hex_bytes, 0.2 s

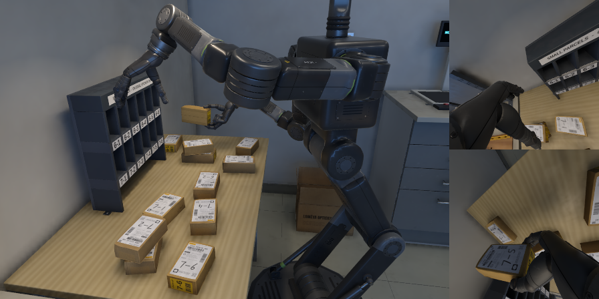R -99 439 1428, -98 0 -19, 0 100 0, 72, tips 15 3 124, 24 90 125, 6 90 125, -10 43 56, -22 41 51. L -230 209 838, 0 100 0, 100 0 9, 96, tips 15 12 123, 21 -106 124, 4 -106 125, -13 -107 122, -28 -104 102. Base. Camera 1412, -1 40 92, 100 3 0

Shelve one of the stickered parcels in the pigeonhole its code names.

81680D8048008008006718008008008008008008008008008008008008008008008197F88027FD7F78000008008008008008008008008008008008008008008008007F283B81B
